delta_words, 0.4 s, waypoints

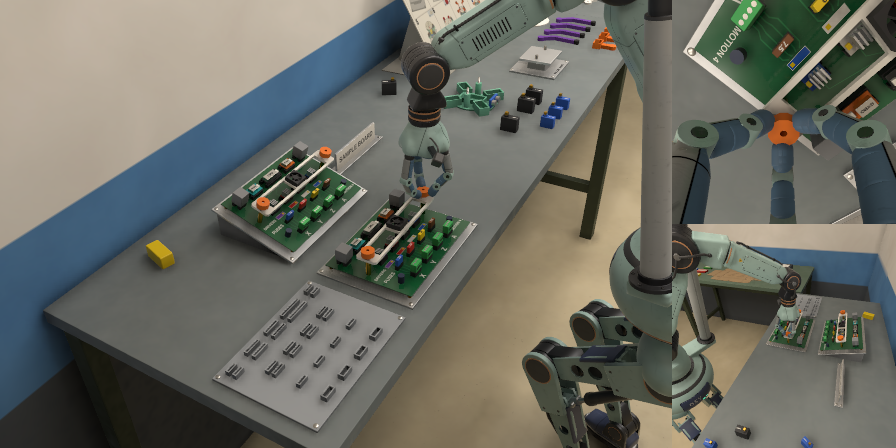R 129 750 1143, 0 100 -1, -94 1 34, 17, tips 0 -17 146, 15 7 145, -15 7 145. Base. Camera 820, -3 59 81, 100 6 0

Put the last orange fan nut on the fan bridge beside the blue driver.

R left 3 away 1 cw 55 close 15t501525485i469486478m528483479
